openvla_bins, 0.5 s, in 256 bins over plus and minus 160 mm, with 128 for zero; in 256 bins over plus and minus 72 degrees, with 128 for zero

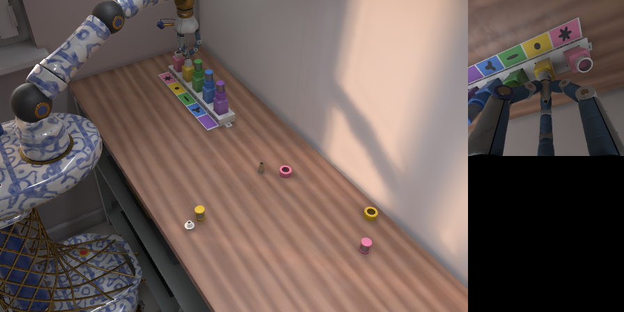R -176 -393 1815, -2 73 69, 34 -64 69, 14, tips 0 -15 145, 13 7 146, -13 8 146. Base. Camera 1110, 1 -73 -69

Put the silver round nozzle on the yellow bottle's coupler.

129 142 139 128 128 128 0 128 128 128 128 128 128 128 128 128 128 128 128
